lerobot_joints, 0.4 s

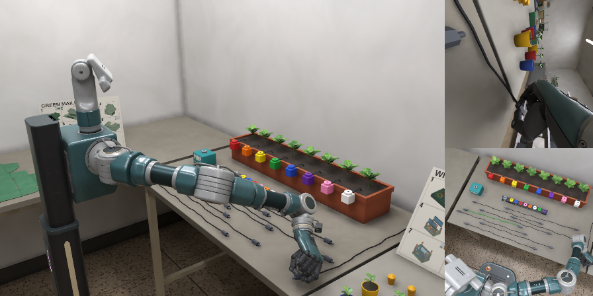R joints 92 63 -123 62 -117 98 -103, 400 -625 27, -67 -4 -74, 2 -100 4, 2, tips 18 34 106, 18 58 108, 7 45 61, -10 43 55, -22 42 50. Torso joints 627. Base. Camera -342 -1390 836, 51 78 -35, 83 -56 -4
{"j1.pos": 91.6, "j2.pos": 63.2, "j3.pos": -122.7, "j4.pos": 61.9, "j5.pos": -117.2, "j6.pos": 98.5, "j7.pos": -102.9, "grip.pos": 2, "thumb_x.pos": 17.9, "thumb_y.pos": 34.1, "thumb_z.pos": 106.0, "index_x.pos": 18.4, "index_y.pos": 57.6, "index_z.pos": 107.9, "middle_x.pos": 6.6, "middle_y.pos": 45.4, "middle_z.pos": 61.3, "ring_x.pos": -10.3, "ring_y.pos": 42.7, "ring_z.pos": 55.1, "little_x.pos": -22.1, "little_y.pos": 42.4, "little_z.pos": 50.0, "t1.pos": 626.6, "forward.pos": 0.0, "left.pos": 0.0, "turn_left.pos": 0.0}

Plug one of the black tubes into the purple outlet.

{"j1.pos": 94.4, "j2.pos": 64.5, "j3.pos": -122.6, "j4.pos": 64.1, "j5.pos": -118.4, "j6.pos": 100.7, "j7.pos": -103.6, "grip.pos": 0, "thumb_x.pos": 18.3, "thumb_y.pos": 45.2, "thumb_z.pos": 100.5, "index_x.pos": 21.5, "index_y.pos": 44.9, "index_z.pos": 100.7, "middle_x.pos": 6.6, "middle_y.pos": 44.9, "middle_z.pos": 61.6, "ring_x.pos": -10.5, "ring_y.pos": 43.0, "ring_z.pos": 55.0, "little_x.pos": -22.1, "little_y.pos": 41.4, "little_z.pos": 51.0, "t1.pos": 626.6, "forward.pos": 0.1, "left.pos": -0.1, "turn_left.pos": 0.0}
